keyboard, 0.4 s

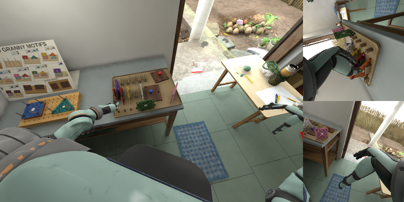R 450 442 177, -43 90 0, 0 0 100, 81, tips 13 -10 103, 18 89 104, 3 90 105. L -231 542 319, -21 60 77, -97 -6 -22, 14, tips 13 -26 105, 18 -53 105, 4 -53 105. Base. Head 20 54. Camera 617, -2 85 52, 100 3 0

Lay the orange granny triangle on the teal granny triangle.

L> d6 f13 w15 i3 e1 l2 x1
